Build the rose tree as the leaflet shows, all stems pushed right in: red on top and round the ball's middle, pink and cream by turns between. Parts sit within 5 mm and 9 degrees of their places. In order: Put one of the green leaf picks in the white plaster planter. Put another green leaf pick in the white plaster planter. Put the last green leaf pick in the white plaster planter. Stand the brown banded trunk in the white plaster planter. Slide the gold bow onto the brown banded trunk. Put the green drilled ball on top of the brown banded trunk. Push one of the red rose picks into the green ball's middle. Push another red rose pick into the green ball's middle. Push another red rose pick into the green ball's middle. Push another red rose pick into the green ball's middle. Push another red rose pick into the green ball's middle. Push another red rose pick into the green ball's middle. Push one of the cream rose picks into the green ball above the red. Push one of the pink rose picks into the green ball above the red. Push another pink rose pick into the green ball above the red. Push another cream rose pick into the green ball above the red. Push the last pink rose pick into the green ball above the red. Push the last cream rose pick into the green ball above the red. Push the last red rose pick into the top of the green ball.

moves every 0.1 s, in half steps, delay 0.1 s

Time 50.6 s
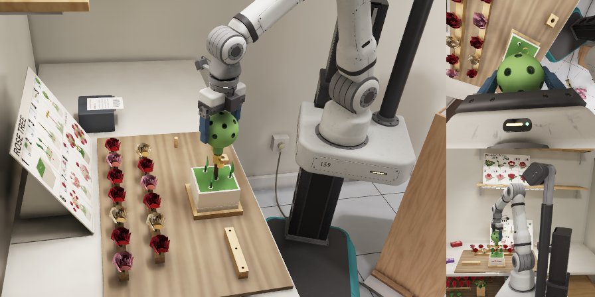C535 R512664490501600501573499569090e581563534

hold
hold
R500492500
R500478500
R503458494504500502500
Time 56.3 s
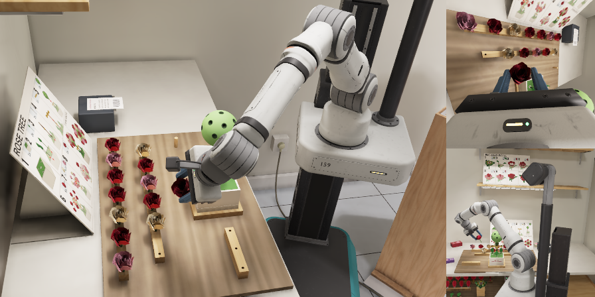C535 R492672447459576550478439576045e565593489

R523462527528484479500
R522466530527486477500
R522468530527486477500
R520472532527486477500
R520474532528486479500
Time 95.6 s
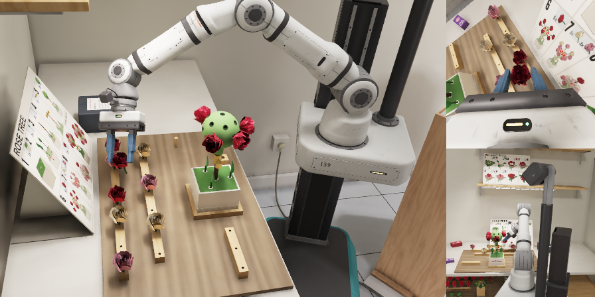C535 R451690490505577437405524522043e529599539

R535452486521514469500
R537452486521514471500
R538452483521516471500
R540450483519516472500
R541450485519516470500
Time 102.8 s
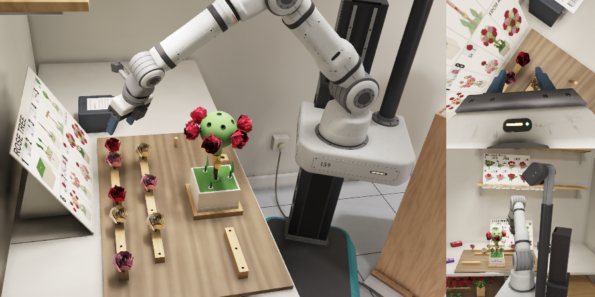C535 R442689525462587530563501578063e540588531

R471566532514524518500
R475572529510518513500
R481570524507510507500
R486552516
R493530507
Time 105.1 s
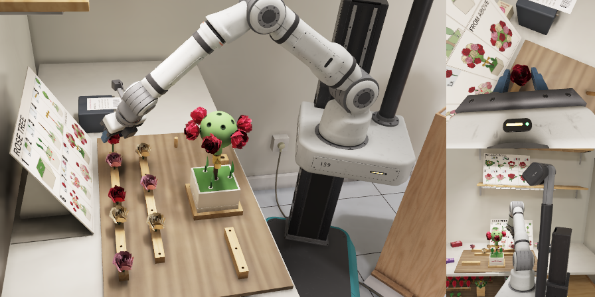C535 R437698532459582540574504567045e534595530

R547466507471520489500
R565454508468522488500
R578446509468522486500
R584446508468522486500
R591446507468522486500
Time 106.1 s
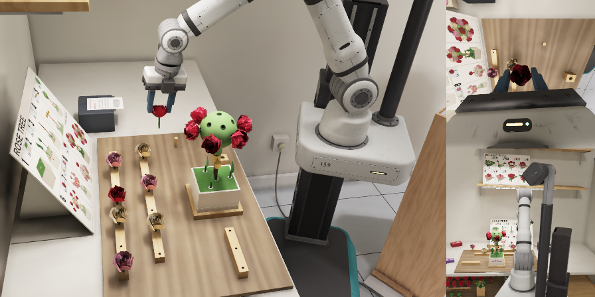C535 R473676534486599504594512533045e560571544

R589460490466522486500
R585464486468522486500
R581468483468520486500
R576472481468520486500
R570476480468522486500
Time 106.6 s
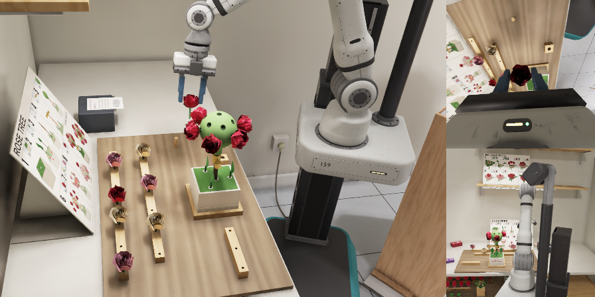C535 R496665531496597475599507510045e580562551

R566478476468522486500
R559480475468520486500
R551484474468520486500
R545486473468520486500
R539488471468522486500
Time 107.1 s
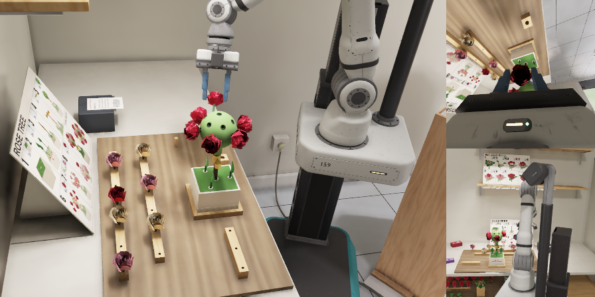C535 R511661525500587450599495490045e590559553

R535490472468522486500
R529490474468520486500
R521492475470518487500
R514494480475516491500
R509496487483512492500
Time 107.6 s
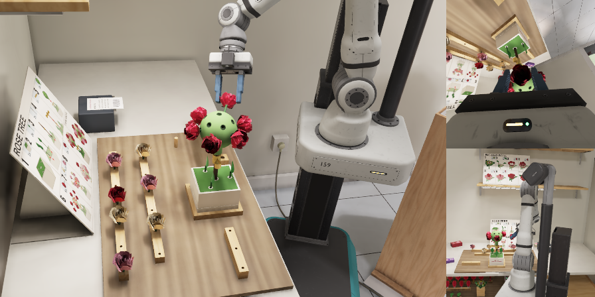C535 R519658518498571429595479477045e592559554

R505498493489506495500
R502498496
hold
hold
hold
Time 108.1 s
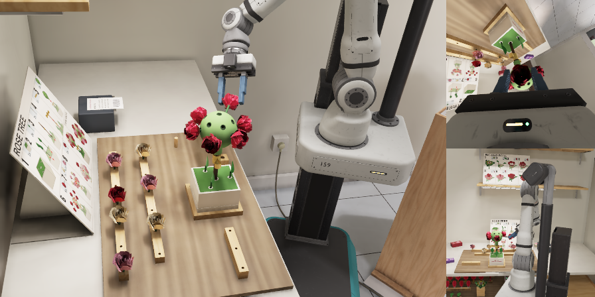C535 R520658517497566425593475474045e591559554

hold
R495496491504500500509
R490494481508498499500
R489494473508498497500
R491498471
R491500475502500500500
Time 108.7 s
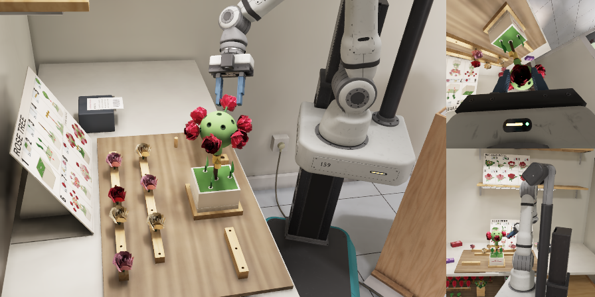C535 R518657512499569428593474474046e591559553

R493502477
R497504470500504500500
R498508464500508500500
R500506466500510502500
R499504474500508502500
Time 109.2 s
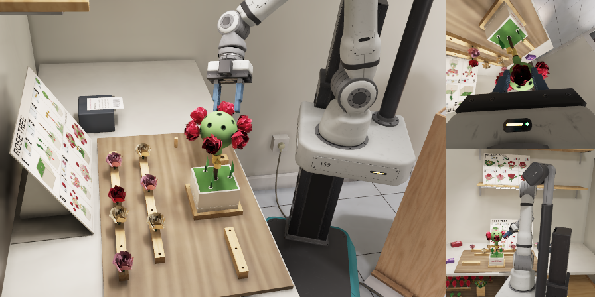C535 R517658504496570428592475470046e591559551

R500500486500506502500
hold
R500500498
hold
hold
R500500498500500500517
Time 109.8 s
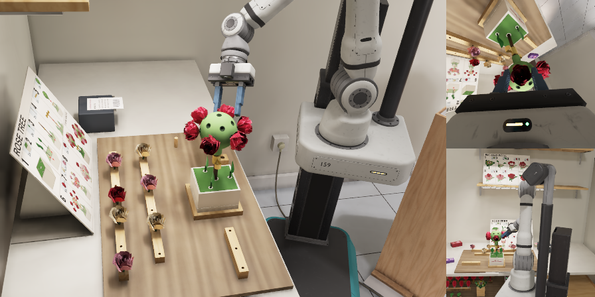C535 R517658503493570429591476468046e592559551

hold
hold
hold
hold
hold
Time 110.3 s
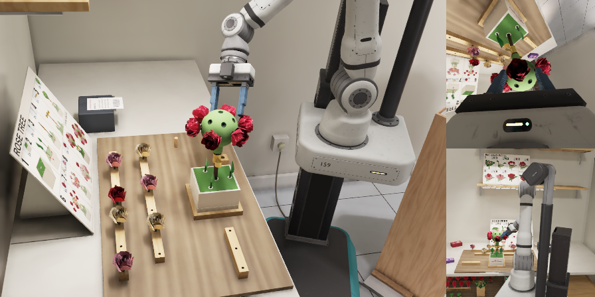C535 R516658503493570429591476468063e592559551

R501496506
R502486516
R499474528504500500500
R497464543510498497500
R484466554520498496500
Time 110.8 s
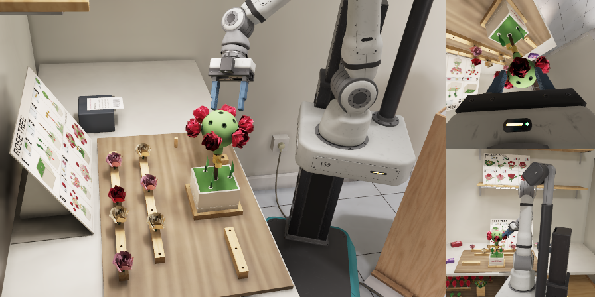C535 R516654508494572431591476467063e596558552

R465478559531500492500
R444494555537502492500
R431510546539502491500
R422526537539502491500
R417538528539502491500
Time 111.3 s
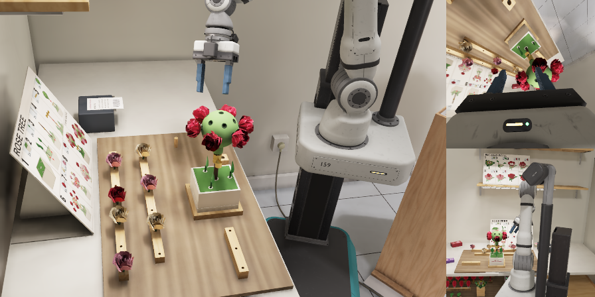C535 R505652520498588452590480461063e590559552

R412548520539502491500
R411556514539502491500
R414564508539502491500
R418570504539504491500
R422576501539504491500
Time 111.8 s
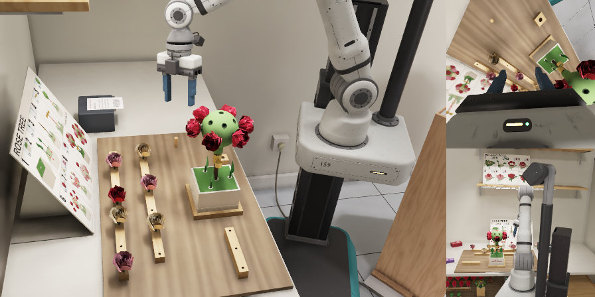C535 R481667524507599487588488453063e561570545

R423578499539504491500
R431580498539502491500
R437580497539502491500
R446580500539502491500
R452582502539504491500
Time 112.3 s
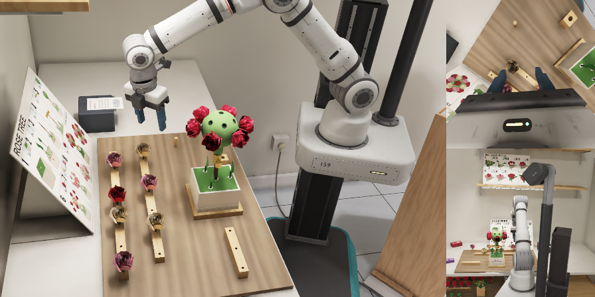C535 R464687524515597521586498449063e537591533

R469582508531502492500
R487582514520502496500
R500570518510500499500
R506552515
R505530507
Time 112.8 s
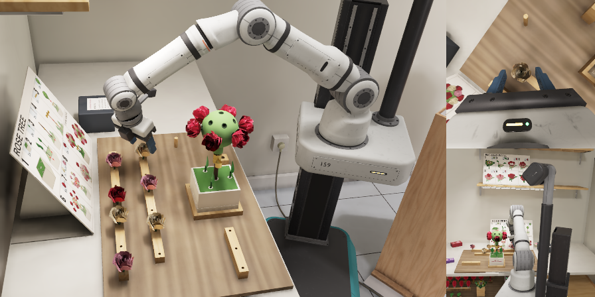C535 R460705527519591536585504448063e527606528

hold
R502502502
R500500500
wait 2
R500500500500500500460
R500500500500500500460
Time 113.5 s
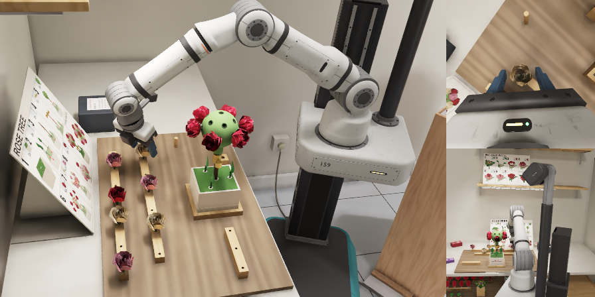C535 R461707528518591536585504448063e527606528

R500500500500500500460
R500498500500500500460
R500498500500500500460
R500500500500500500490
R500494500500500500490
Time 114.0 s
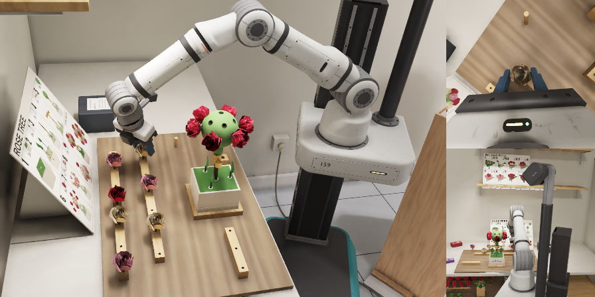C535 R461706528518591536585504448043e527606528

R500484500500500500490
R500468500
R500456500
R508444499496502502500
R520432496489504509500
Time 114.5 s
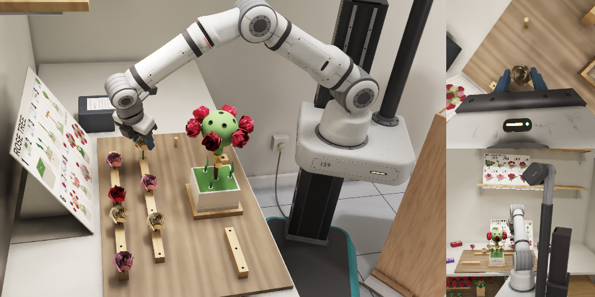C535 R461700527518591536585504448043e528603529

R537422492484506516500
R553416490480506518500
R565418488482506516500
R571418488482506514500
R573420485483504512500
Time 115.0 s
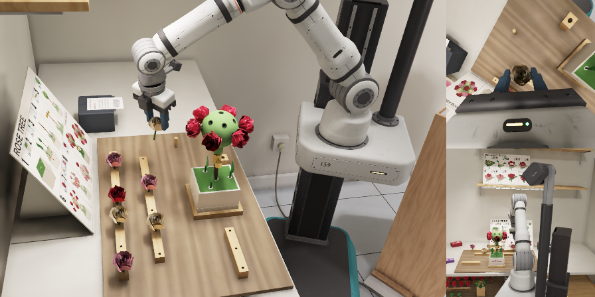C535 R474679525506598520581507442043e550578535

R573420487483504512500
R573420487483506512500
R575420485483506512500
R575422483483504512500
R577424483481504512500
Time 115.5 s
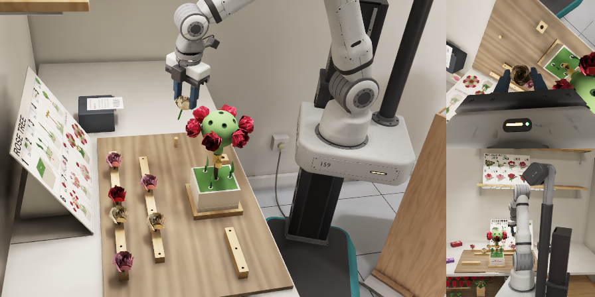C535 R493659521495600506578508438043e577563542

R578426481479506512500
R580428475477506513500
R583436468477506513500
R586448460475508513500
R585466454474508515500
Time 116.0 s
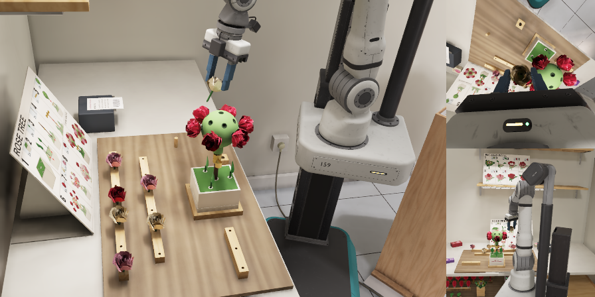C535 R511643516484598490574505433043e601558549

R579486449474508515500
R563502454477506513500
R542508465483504508500
R522508481490502503500
R507504491
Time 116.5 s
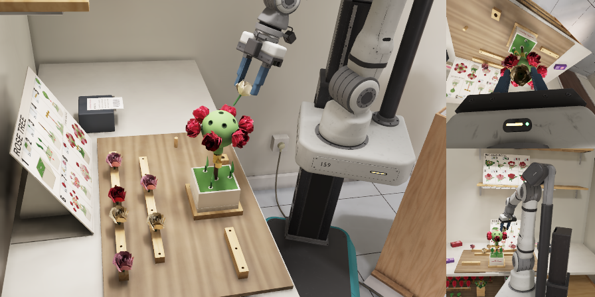C535 R527642505472592473570500429043e623558559

hold
hold
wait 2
R495510495500502502509
R490518487502502502500
R486522484502502502500
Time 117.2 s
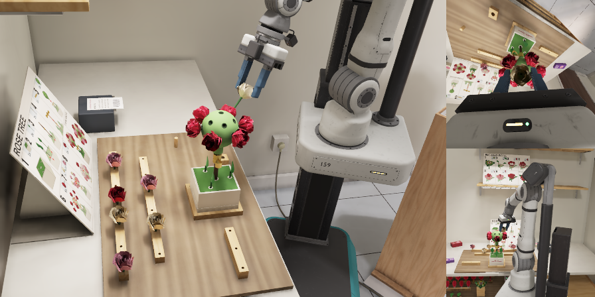C535 R527644504472592473569501428044e621558558

R484518486
R484520486
R482524482
R480524480
R484522484
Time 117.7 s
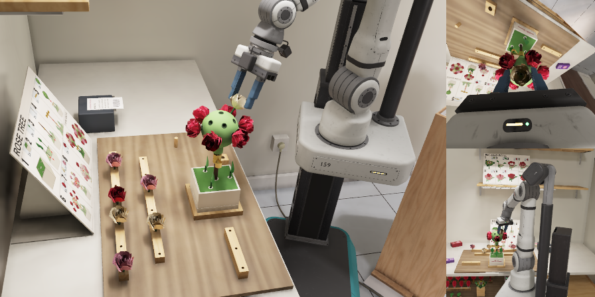C535 R523649500471592474569501428044e616557556

R491512491
hold
hold
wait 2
R500500500500500500510
R500500500500500500509
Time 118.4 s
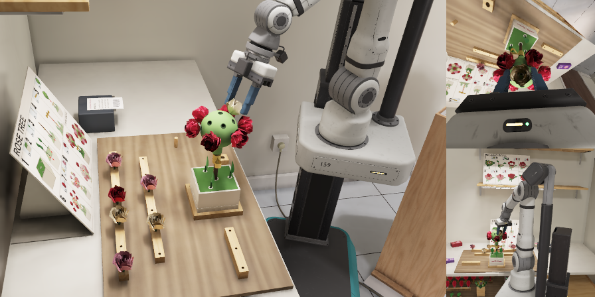C535 R521651498471592474569501428044e612557554

hold
hold
R502494502
R507482505
R509468509502498500500
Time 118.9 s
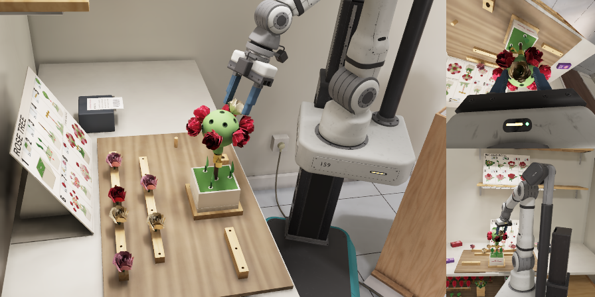C535 R521650498471592474569501428053e612557554

R511458511506492501500
R504460504513484505500
R497470494519474508500
R488480483523470509509
R481482476525468509500
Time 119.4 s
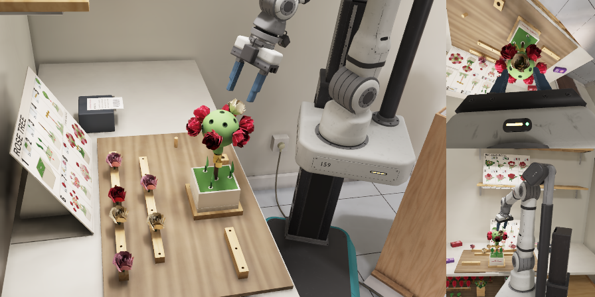C535 R522641499470593480579513441055e615557556

R476480469525470507500
R473482463523470507500
R469486455523468509500
R466488454523468509500
R464492450523468507500
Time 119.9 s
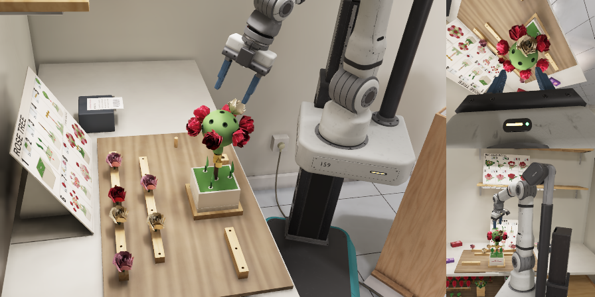C535 R516637490468594491590527465062e607557551

R461498446523470507500
R459502444523468507500
R459506442521468510500
R457512443521468510500
R457520441521468510500
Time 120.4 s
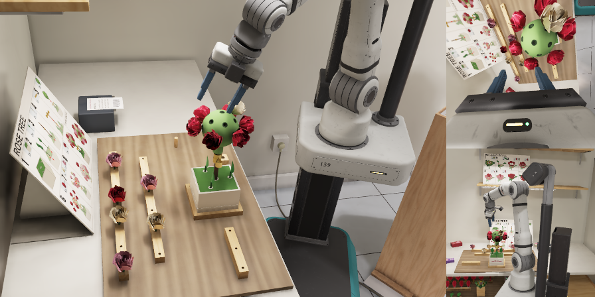C535 R505638475462592501592538501062e593560536

R457526441523468507500
R457530439523468507500
R455532441523468509500
R455538441521468510500
R457542441521468510500
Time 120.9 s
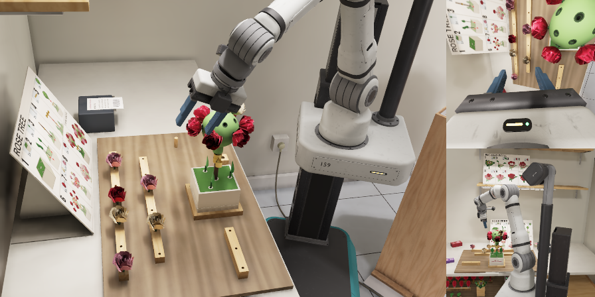C535 R494645460454589507585541534062e581567521

R457546441521468508500
R457550443523468507500
R457554445523470509500
R459556446521468510500
R462558448521468510500
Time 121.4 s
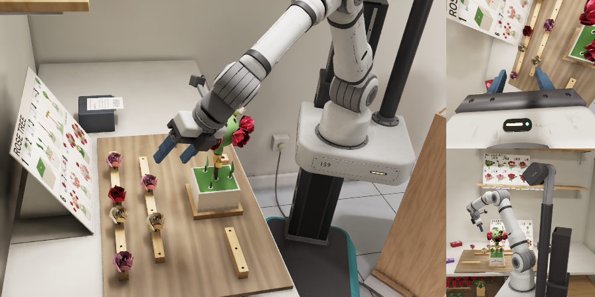C535 R483658445446583511569536563062e571577506

R462560450521468508500
R464562452523468507500
R464562454523468509500
R467562458521468510500
R469562459521468510500
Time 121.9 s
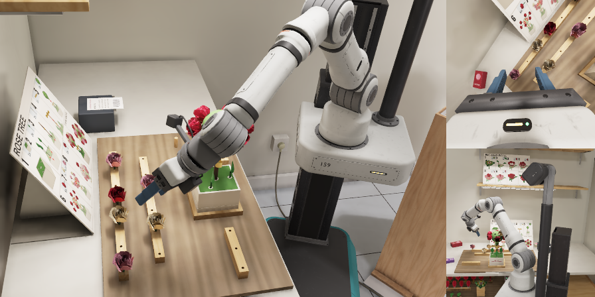C535 R475672434438578511548527584062e564588496

R471560461521466508500
R474558465521466508500
R474558469521468508500
R474558471521468510500
R477558473521468510500
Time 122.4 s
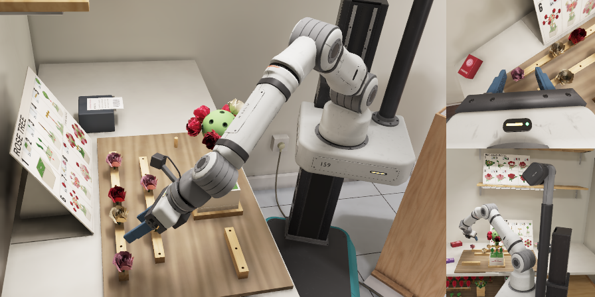C535 R467689424430571506518510598062e558603486

R477560478519472508500
R475568489513482505500
R475566495506490503500
R482552498
R492530499500498500500
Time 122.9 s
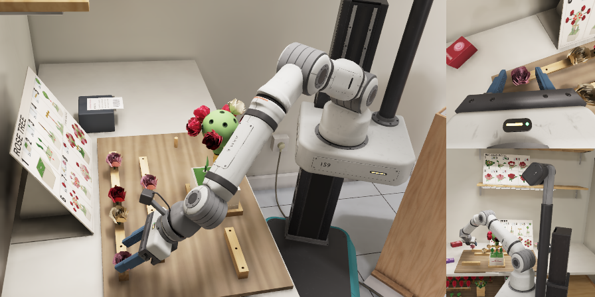C535 R461704421427568502503500600062e553614481

hold
hold
hold
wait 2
R500500500500500500460
R500500500500500500460
